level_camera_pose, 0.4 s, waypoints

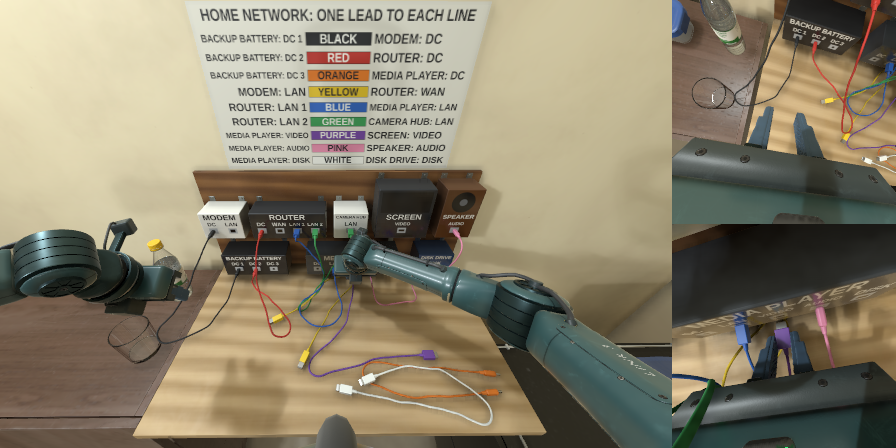R 52 531 502, 0 87 49, 100 0 0, 19. L -318 370 299, 0 87 49, 100 0 1, 30. Base. Head 0 34. Camera 589, 0 56 83, 100 0 0
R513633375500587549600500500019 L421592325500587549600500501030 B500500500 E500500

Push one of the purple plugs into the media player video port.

R513633378500588548600500500000 L421593325
